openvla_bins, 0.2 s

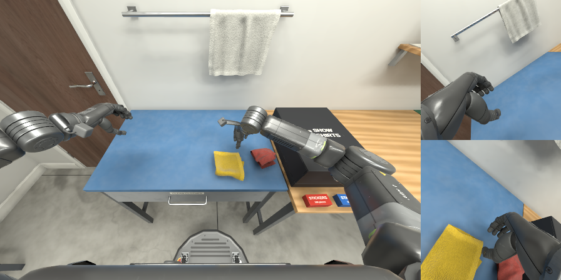R 127 13 668, -3 76 65, 5 -65 76, 37, tips 15 21 124, 21 73 125, 4 74 125, -12 74 122, -28 76 109. L -312 -58 514, 24 30 92, -15 95 -27, 46, tips 15 -16 125, 21 -77 126, 4 -78 126, -12 -78 122, -28 -80 110. Base. Head 0 48. Camera 773, 0 -66 -75

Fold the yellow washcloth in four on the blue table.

126 138 144 108 129 130 100 128 128 128 128 128 128 128 128 128 128 128 128 128 128 128 128 128 128 128 128 128 123 128 128 128 128 128 128 128 128 128 128 128 128 128 128 128 128 128 128 128 128
